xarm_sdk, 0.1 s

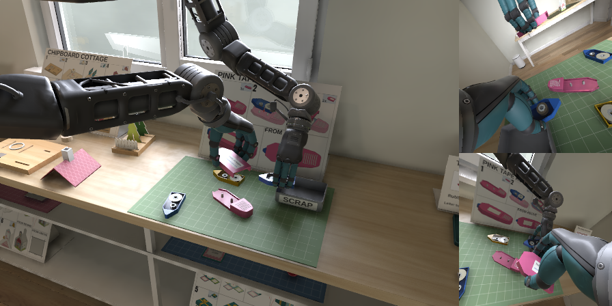R 325 -57 204, -9 6 -99, 47 88 1, 45, tips 15 14 124, 21 74 125, 4 74 125, -12 73 121. L 415 104 73, -11 -1 -99, -11 99 0, 38, tips 16 -19 124, 21 -71 125, 4 -71 125, -13 -71 121. Base. Camera 572 -697 593, -31 82 -48, 93 37 2
right.set_servo_cartesian([324.6, -56.6, 203.9, 179.5, -6.0, 152.0])
right.set_gripper_position(396)
right.move_thumb(15.2, 14.1, 124.5)
right.move_index(21.0, 73.9, 125.2)
right.move_middle(4.4, 73.7, 125.2)
right.move_ring(-12.3, 73.0, 121.5)
left.set_servo_cartesian([414.7, 104.1, 72.8, 180.0, -6.4, -174.0])
left.set_gripper_position(333)
left.move_thumb(15.7, -18.7, 124.3)
left.move_index(21.2, -71.3, 125.4)
left.move_middle(3.8, -71.5, 125.0)
left.move_ring(-12.8, -71.0, 121.4)
base.move(0.0, 0.0, 0.0)

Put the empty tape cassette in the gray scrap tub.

right.set_servo_cartesian([324.6, -56.5, 203.9, 179.6, -6.0, 152.0])
right.set_gripper_position(265)
right.move_thumb(16.1, 37.9, 119.6)
right.move_index(21.0, 60.6, 122.5)
right.move_middle(4.1, 67.1, 123.3)
right.move_ring(-12.0, 68.8, 120.9)
left.set_servo_cartesian([458.3, 125.1, 66.8, 180.2, -5.9, -162.6])
left.set_gripper_position(202)
left.move_thumb(15.7, -32.9, 121.5)
left.move_index(21.0, -63.1, 123.6)
left.move_middle(3.9, -67.9, 124.0)
left.move_ring(-12.6, -68.5, 120.7)
base.move(-0.2, 0.0, 0.0)
